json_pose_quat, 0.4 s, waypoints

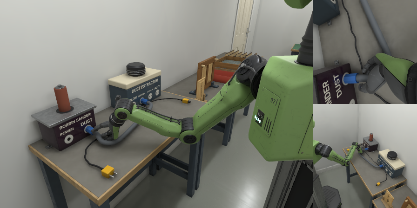R 655 -350 42, 92 -13 -37, -39 -30 -87, 33, tips 15 22 124, 23 71 125, 7 70 125, -10 40 68. Base. Camera 429 430 556, -5 -90 -43, -100 6 -1
{"arm": {"position": [0.655, -0.350, 0.042], "rotation": [0.285, -0.646, 0.517, -0.485], "gripper": 0.033, "thumb": [0.015, 0.022, 0.124], "index": [0.023, 0.071, 0.125], "middle": [0.007, 0.070, 0.125], "ring": [-0.010, 0.040, 0.068]}, "base": [0.000, 0.000, 0.000]}

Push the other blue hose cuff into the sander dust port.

{"arm": {"position": [0.639, -0.360, 0.050], "rotation": [0.273, -0.647, 0.512, -0.495], "gripper": 0.036, "thumb": [0.014, 0.022, 0.124], "index": [0.024, 0.071, 0.125], "middle": [0.007, 0.076, 0.125], "ring": [-0.010, 0.039, 0.069]}}
